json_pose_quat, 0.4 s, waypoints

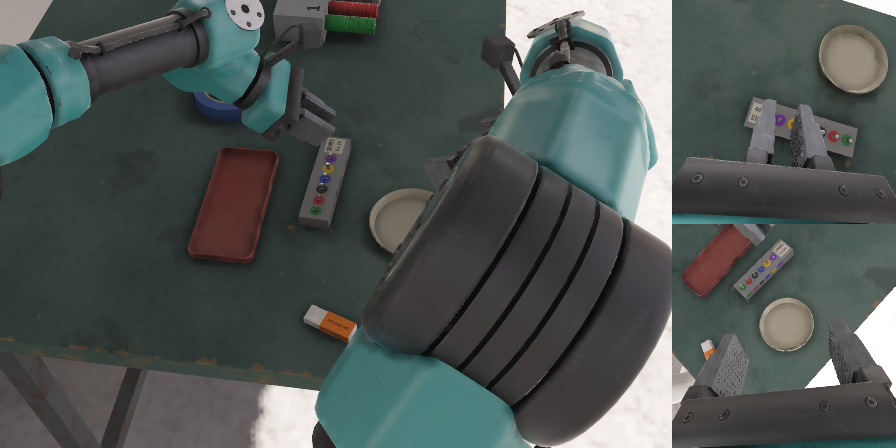R 667 -406 180, 46 57 -68, 78 -63 0, 80. L 787 -214 82, 10 -75 -66, -99 -12 -2, 18. Camera 68 -380 804, 61 13 -78, 17 -99 -3
{"right": {"position": [0.667, -0.406, 0.180], "rotation": [0.173, -0.827, -0.393, -0.363], "gripper": 0.080}, "left": {"position": [0.787, -0.214, 0.082], "rotation": [0.268, 0.678, -0.608, 0.314], "gripper": 0.018}}

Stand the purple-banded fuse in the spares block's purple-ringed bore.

{"left": {"position": [0.781, -0.156, 0.129], "rotation": [0.271, 0.680, -0.607, 0.310], "gripper": 0.076}}
